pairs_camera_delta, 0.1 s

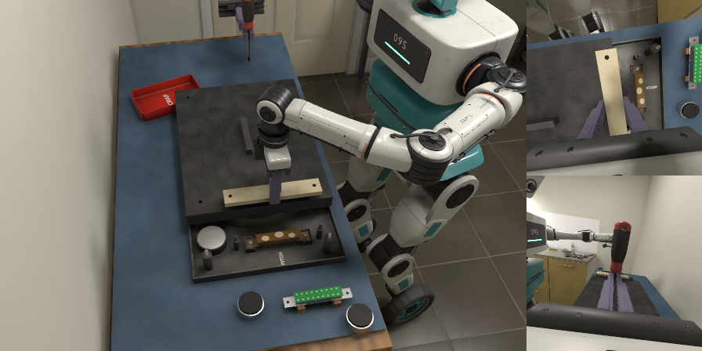R -40 -376 1351, 17 77 -62, -99 12 -12, 5. L 22 35 1192, -1 68 74, 17 73 -67, 41. Base. Camera 1020, 1 -67 -74

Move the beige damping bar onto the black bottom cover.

R: position x=+0 y=+0 z=+0 rotation rx=+0.0 ry=-0.1 rz=+0.1 grip=-5 | L: position x=-4 y=-9 z=+24 rotation rx=+0.3 ry=-0.1 rz=+0.1 grip=-12
